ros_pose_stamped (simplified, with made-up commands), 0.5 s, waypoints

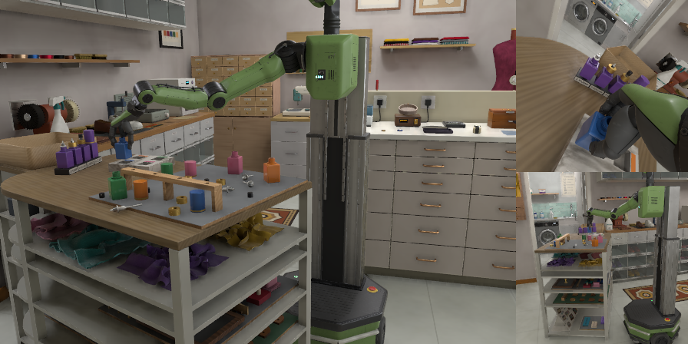R 511 -673 979, -2 0 -100, 4 -100 0, 39, tips 15 19 124, 24 72 125, 7 74 125, -10 42 56. Base. Camera 1808 418 1260, -90 -38 -24, -38 92 -2
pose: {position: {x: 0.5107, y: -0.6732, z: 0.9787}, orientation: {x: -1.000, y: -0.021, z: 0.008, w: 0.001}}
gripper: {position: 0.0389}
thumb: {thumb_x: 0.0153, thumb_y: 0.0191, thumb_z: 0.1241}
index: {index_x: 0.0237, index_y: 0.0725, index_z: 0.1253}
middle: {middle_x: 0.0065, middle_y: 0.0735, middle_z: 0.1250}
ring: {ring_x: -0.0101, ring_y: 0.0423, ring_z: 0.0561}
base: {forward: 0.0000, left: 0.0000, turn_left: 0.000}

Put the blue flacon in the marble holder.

pose: {position: {x: 0.4942, y: -0.6873, z: 0.9744}, orientation: {x: -1.000, y: 0.008, z: 0.010, w: -0.004}}
gripper: {position: 0.0243}
thumb: {thumb_x: 0.0163, thumb_y: 0.0384, thumb_z: 0.1201}
index: {index_x: 0.0226, index_y: 0.0621, index_z: 0.1231}
middle: {middle_x: 0.0062, middle_y: 0.0630, middle_z: 0.1219}
ring: {ring_x: -0.0101, ring_y: 0.0420, ring_z: 0.0566}
